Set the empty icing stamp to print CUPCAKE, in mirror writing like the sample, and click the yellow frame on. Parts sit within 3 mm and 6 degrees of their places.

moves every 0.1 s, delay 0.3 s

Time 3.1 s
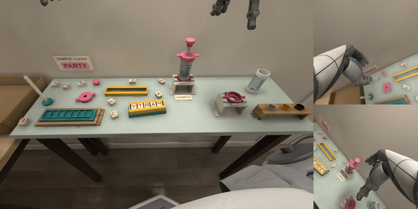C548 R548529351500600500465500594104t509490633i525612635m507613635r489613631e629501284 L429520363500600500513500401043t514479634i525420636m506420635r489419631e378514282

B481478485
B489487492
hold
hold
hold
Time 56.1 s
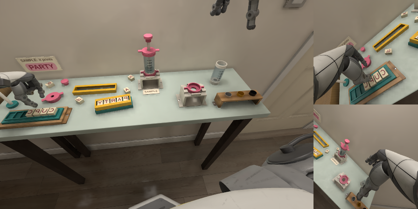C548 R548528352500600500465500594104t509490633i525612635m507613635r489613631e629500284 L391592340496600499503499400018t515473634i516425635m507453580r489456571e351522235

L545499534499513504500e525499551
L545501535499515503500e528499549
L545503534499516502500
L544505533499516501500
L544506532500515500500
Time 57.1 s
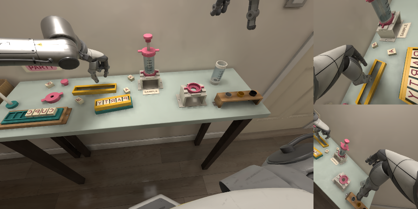C548 R548529351500600500465500594104t509490633i525612635m507613635r489613631e629500284 L441594376486599498454491412020t514474634i517424635m507453580r489456571e378523286

L531501518505509498500
L523504514504507499500
L521507512503506499500e520509513
L516507508502505499500
L508503503
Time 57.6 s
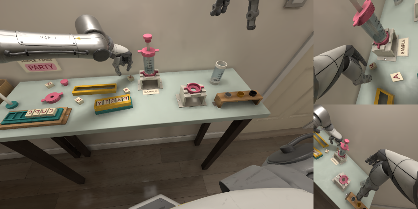C548 R548529351500600500465500594104t509490633i525612635m507613635r489613631e629500284 L462596389488599507436498423020t514474634i517424635m507453580r489456571e394528299

hold
L498499498501500500500
hold
hold
L500509499
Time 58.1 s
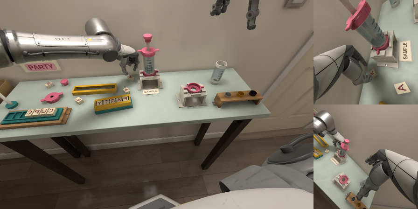C548 R548529351500600500465500594104t509490633i525612635m507613635r489613631e629500284 L468598392489599510431500427020t514474634i517424635m507453580r489456571e399530303

L499517499
L498520499500501500500
L498516499
L499512498
L500506498
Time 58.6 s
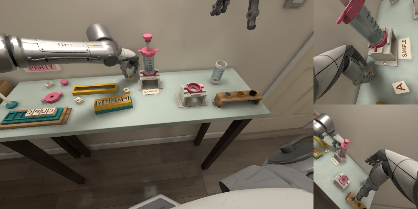C548 R548529351500600500465500594104t509490633i525612635m507613635r489613631e629500284 L467603393489599510431500427020t514474634i517424635m507453580r489456571e399533303

L500502499
hold
hold
Lt500499500
Lt501495500i500504500
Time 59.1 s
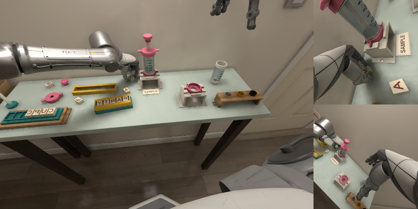C548 R548529351500600500465500594104t509490633i525612635m507613635r489613631e629500284 L467608393489599510431500428020t514474634i517424635m507453580r489456571e399537304

Lt501492500i500507500
Lt501491500i500510500
Lt500497500i500502500m500500499
Lt500490497i501510497m500500497r500500498
Lt502481493i503518493m500500496r500500497
Lt502477491i504522491r500500497
L500498498t502478492m500500497r500500497
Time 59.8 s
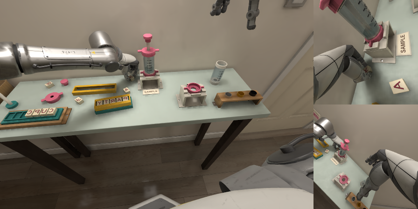C548 R548529351500600500465500594104t509490633i525612635m507613635r489613631e629500284 L467608393489599510431500428009t516467634i517431635m507453580r489456571e399537304

L500493498t502478493i503522492m500500497r500500497
L499487498t501479493m500500497r500500497
L499482498t502478492m500500497r500500497
L500481499t502478492m500500497r500499497
L500487499t502478492m500500497r500499497
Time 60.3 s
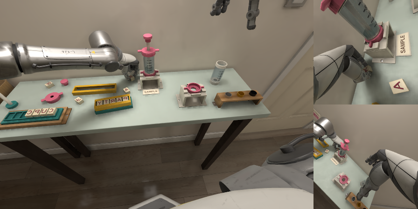C548 R548529351500600500465500594104t509490633i525612635m507613635r489613631e629500284 L467607393489599510431500428006t516465633i518433634m507453575r489456567e399536304

Lt502478492m500500497r500499497
Lt502478492m500499497r500499498
Lt502478492
L498498497t502478492r500498499
L491495492501496499500t502478492m500499499e492494495
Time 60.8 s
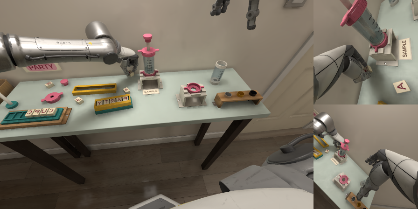C548 R548529351500600500465500594104t509490633i525612635m507613635r489613631e629500284 L467600393489599510431500428006t516465633i517432635m507453571r489455562e399533303

L483492486501492499500t502478492
L474489480501487498500t502478492
L468487476501483498500t502478492
L466487475501481498500t502478492
L468489477500481498500t501478492
